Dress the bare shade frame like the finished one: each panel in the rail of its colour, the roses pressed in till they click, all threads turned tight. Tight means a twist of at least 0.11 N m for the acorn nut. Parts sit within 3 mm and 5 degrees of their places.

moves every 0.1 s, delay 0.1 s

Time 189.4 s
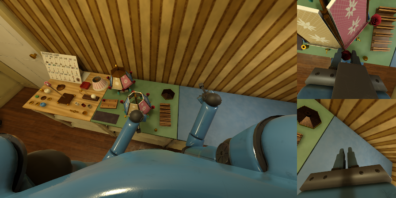C557 R602653357528574562575443534013e558651258 L488686326507594534598500481031e445652239

L500502499
L500504499
L500505500
L500505500
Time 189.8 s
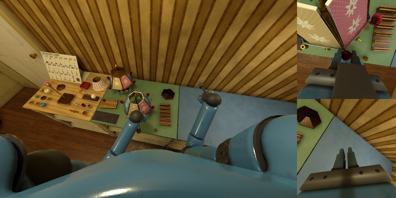C557 R602653357528574562575443534013e558651258 L488687325507594533598500481031e445652239

L500505500
L499505500
L499505500
hold
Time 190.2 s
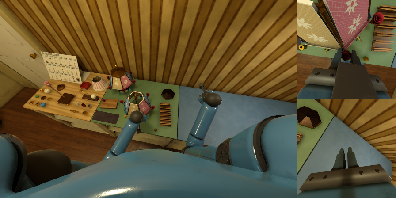C557 R602653357528573562575443534013e558651259 L488688326507594534598500481031e444652239

hold
hold
L499502500
L499500500
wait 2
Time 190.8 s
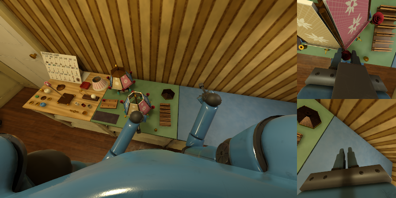C557 R602653357527574562575443534013e558651258 L488688325507594534598500481031e444652239

hold
L499499500500500500510
hold
hold
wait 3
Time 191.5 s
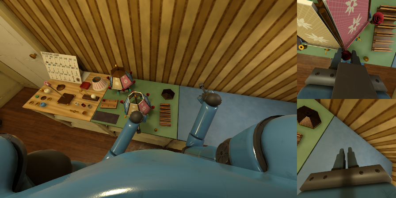C557 R602653357528574562575443534013e558651258 L488688325507594534598500481036e444652239

L500500500
hold
hold
hold
L500489498
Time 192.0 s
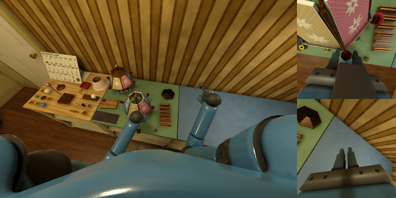C557 R602653357528574562575443534013e558651258 L488688326507594534598500481041e445652239

L498479496
L488476498499499500500
L475478502497498500500
L462485507496496500500
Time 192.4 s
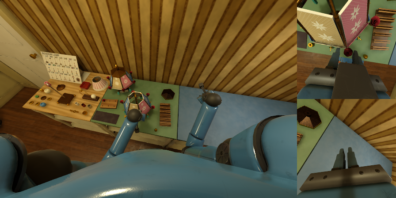C557 R602653357528573562575443534013e558651258 L484680325506594533598500482041e445652239

L453492510495495501505
L448495511495494501500
L448496512496494501500
L449497514496493501500
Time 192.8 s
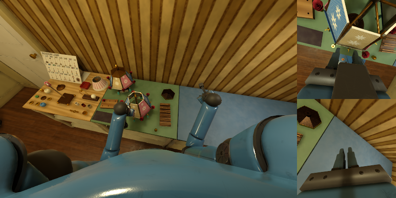C557 R602653357527574562575443534013e558651258 L463676329504596526599499489045e446652241

L450497518496492502500
L452500524497491502500
L455504529497491502500
L458507532497492501500
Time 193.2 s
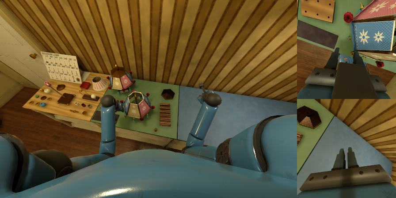C557 R602653357527573562575443534013e558651258 L442675338500598522600500501046e446651251

L460509534498493501500
L461512535499493501500
L461514535500493501500
L461517535502494501500
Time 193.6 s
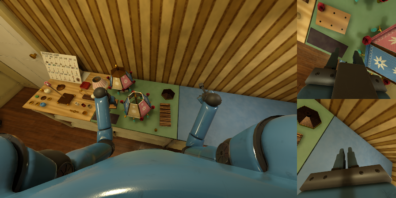C557 R602653357527574562575443534013e558651258 L424680352497598518599500512046e442649266

L462519534504494502500
L463521534506493502500
L463521534506493501500
L463521534506494501500
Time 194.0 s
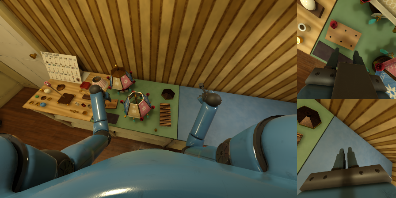C557 R602653357527574562575443534013e558651258 L407689367494597523598501522046e436644277

L463521534506495502500
L465522531506495501500
L469522527506495501500
L478520518504496501500
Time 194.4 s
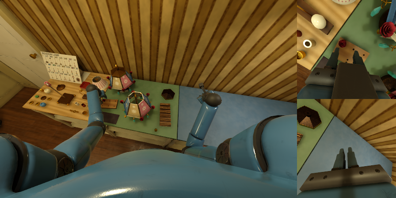C557 R602653357528574562575443534013e558651258 L391698381491595530596500530046e428637288

L489517510
L496510504
hold
hold
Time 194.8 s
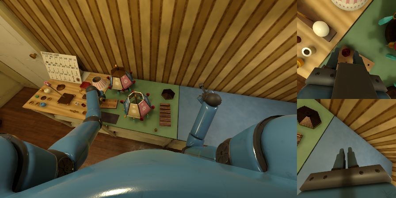C557 R602653357528574562575443534013e558651258 L387704384490594532595500532046e424632294

L501500500
hold
L501504500501499500500
L501510500
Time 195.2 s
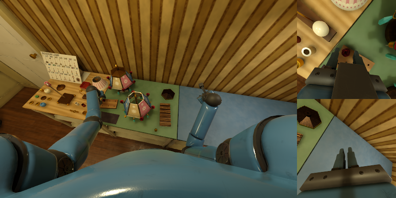C557 R602653357528574562575443534013e558651258 L387704385489594532595500532046e424632294

L501515500
L501514500
L501513499500500501500
L500511500
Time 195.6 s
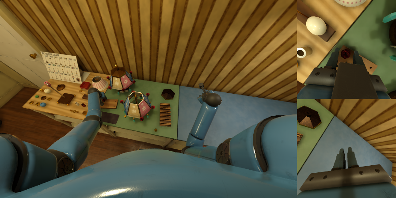C557 R602653357528574562575443534013e558651258 L387710384489594533594500533046e424631295

L500508500
hold
hold
L499500500500500500476
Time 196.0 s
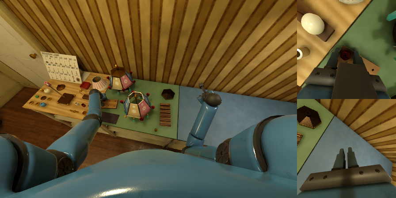C557 R602653357528574562575443534013e558651258 L387713385488594533594500533046e424630296

hold
L500499500
hold
hold
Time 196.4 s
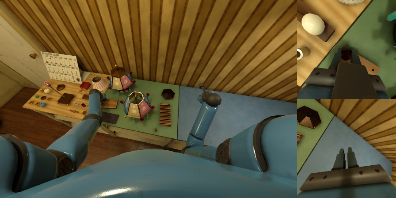C557 R602653357528574562575443534013e558651258 L387713385488594533594500533031e424630296

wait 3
L500490500
L501480499
L510475493500502500500
L520475485500505500500
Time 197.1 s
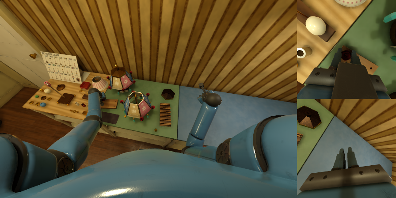C557 R602653357528574562575443534013e558651258 L387709384488594533594500533031e425632294

L530480476500507500500
L538485471499508500500
L541487468499508500500
L540486468500509500500
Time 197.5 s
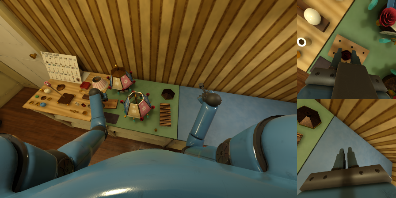C557 R602653357528574562575443534013e558651258 L399700375491594534597501524031e433642281

L539485468500509500500
L539485468499509499500
L539486467499509499500
L538486466500509500500
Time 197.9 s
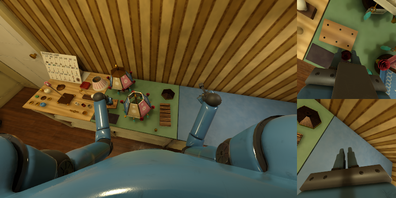C557 R602653357528574562575443534013e558651258 L416693361495594534599501511031e441649265

L537486465500508500500
L537486464499508499500
L537486465499509499500
L537485467500510499500
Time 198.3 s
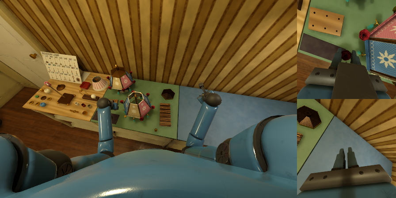C557 R602653357528574562575443534013e558651258 L433687346500594534600501499031e446651250

L538485473500510499500
L538487479500509499500
L528497487500506499500
L516507495500504500500
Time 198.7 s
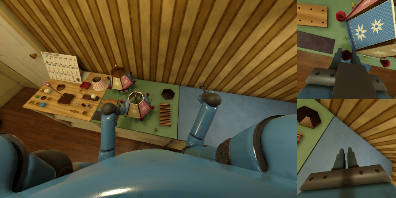C557 R602653357528573562575443534013e558651258 L449680334505594534599500485031e447652239

L507508499
L502503500
hold
hold
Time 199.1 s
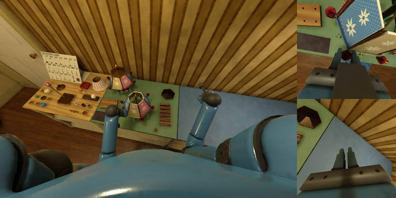C557 R602653357528574562575443534013e558651258 L453682333506594534598500481031e447652236

L501504499
L501508499
L500509500
L500507500
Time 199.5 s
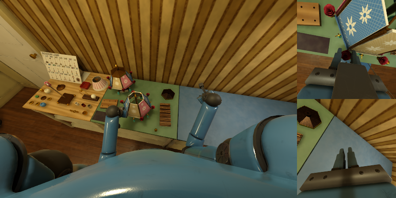C557 R602653357528574562575443534013e558651258 L453685332506594534598500481031e446651236

hold
hold
L500500500
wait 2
L500502500
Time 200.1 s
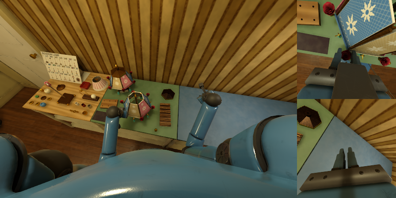C557 R602653357528574562575443534013e558651258 L453686332506594534598500481031e446651235

L500505500
L500506500
L500505500
L500504500
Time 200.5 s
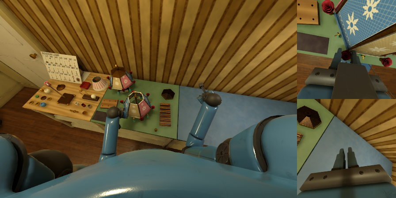C557 R602653357528573562575443534013e558651258 L453688332506594534598500481031e446651235

L500505500
L500506500500500499500
hold
hold
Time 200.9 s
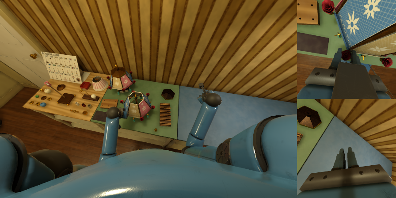C557 R602653357528573562575443534013e558651259 L453688333507593535598500481031e446651235

L501505500
L501502500
L501500500
hold
L501499500
